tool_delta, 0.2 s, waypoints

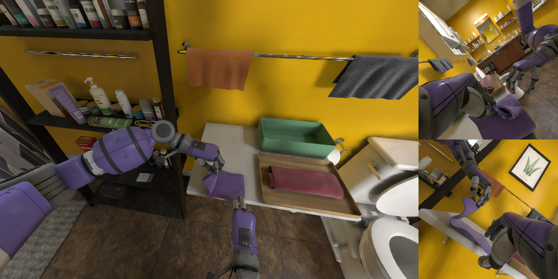R 94 508 172, 11 72 69, 11 -69 71, 45, tips 15 17 124, 24 77 125, 6 77 125, -10 40 66. L 23 428 279, 37 93 -6, -92 38 15, 0, tips 15 -36 126, 26 -50 126, 7 -52 126, -10 -43 56. Base. Head 9 45. Camera 533, 0 70 71, 100 0 0

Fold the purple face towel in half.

R500500500500500500499t500500500i500500500m500500499r500500500 L500476518488500500500t501479493i496509497m498508495r500501500 E501500
